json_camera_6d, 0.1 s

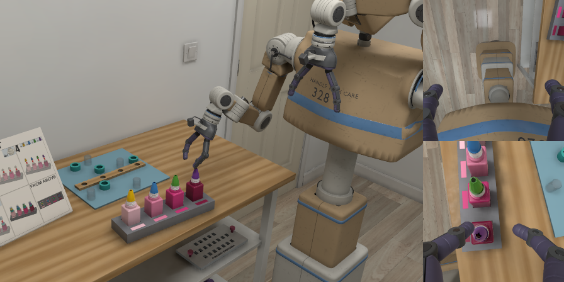R -70 64 1679, -44 88 17, -53 -40 74, 49, tips 0 -33 146, 0 33 147. L 278 -115 1342, -7 90 44, -71 -35 61, 126, tips 0 75 146, 0 -74 147. Base. Camera 973, 7 -90 -44
{"right": {"position": [-0.070, 0.064, 1.679], "rotation": [-0.725, -0.239, -0.646, -0.531, -0.404, 0.745], "gripper": 0.049, "thumb": [0.000, -0.033, 0.146], "index": [0.000, 0.033, 0.147]}, "left": {"position": [0.278, -0.115, 1.342], "rotation": [-0.698, 0.272, -0.663, -0.713, -0.349, 0.608], "gripper": 0.126, "thumb": [0.000, 0.075, 0.146], "index": [0.000, -0.074, 0.147]}, "base": [0.000, 0.000, 0.000]}

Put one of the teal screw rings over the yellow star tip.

{"right": {"position": [-0.113, 0.059, 1.706], "rotation": [-0.751, -0.283, -0.597, -0.463, -0.420, 0.781], "gripper": 0.049, "thumb": [0.000, -0.033, 0.146], "index": [0.000, 0.033, 0.147]}, "left": {"position": [0.278, -0.115, 1.342], "rotation": [-0.698, 0.272, -0.663, -0.713, -0.349, 0.608], "gripper": 0.126, "thumb": [0.000, 0.075, 0.146], "index": [0.000, -0.074, 0.147]}, "base": [0.000, 0.000, 0.000]}
